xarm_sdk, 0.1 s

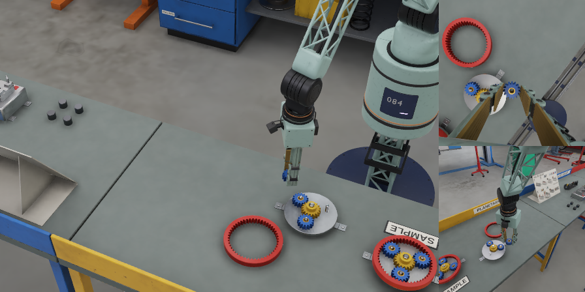R 739 -222 105, 0 -1 -100, -89 -45 1, 49. Camera 1998 112 1479, -65 -30 -70, -41 91 -1
arm.set_servo_cartesian([739.1, -222.4, 104.6, 179.5, -0.4, -63.1])
arm.set_gripper_position(235)

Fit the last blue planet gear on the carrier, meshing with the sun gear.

arm.set_servo_cartesian([753.7, -170.4, 105.2, 179.8, -0.1, -59.2])
arm.set_gripper_position(189)
